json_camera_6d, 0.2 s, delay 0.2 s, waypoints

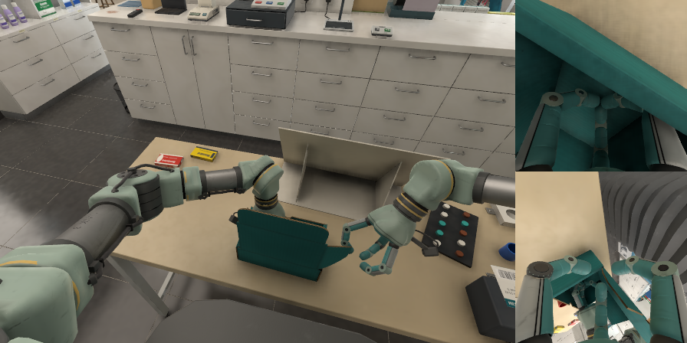R 226 201 573, -52 78 36, -70 -14 -70, 33, tips 0 -24 133, 21 12 132, -21 12 133. L 36 207 729, 9 84 53, -67 -35 66, 4, tips 0 9 131, 9 -6 132, -9 -6 132. Base. Camera 668, 0 -70 -71
{"right": {"position": [0.226, 0.201, 0.573], "rotation": [0.493, 0.615, -0.615, -0.701, -0.138, -0.700], "gripper": 0.033, "thumb": [0.000, -0.024, 0.133], "index": [0.021, 0.012, 0.132], "middle": [-0.021, 0.012, 0.133]}, "left": {"position": [0.036, 0.207, 0.729], "rotation": [-0.740, 0.413, -0.532, -0.667, -0.345, 0.660], "gripper": 0.004, "thumb": [0.000, 0.009, 0.131], "index": [0.009, -0.006, 0.132], "middle": [-0.009, -0.006, 0.132]}, "base": [0.000, 0.000, 0.000]}

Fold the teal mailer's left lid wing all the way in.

{"right": {"position": [0.187, 0.195, 0.579], "rotation": [0.493, 0.616, -0.615, -0.700, -0.139, -0.700], "gripper": 0.034, "thumb": [0.000, -0.025, 0.133], "index": [0.022, 0.012, 0.133], "middle": [-0.021, 0.012, 0.132]}, "left": {"position": [0.037, 0.217, 0.734], "rotation": [-0.746, 0.402, -0.532, -0.659, -0.328, 0.676], "gripper": 0.009, "thumb": [0.000, 0.017, 0.138], "index": [0.010, -0.006, 0.132], "middle": [-0.009, -0.006, 0.132]}, "base": [0.000, 0.000, 0.000]}
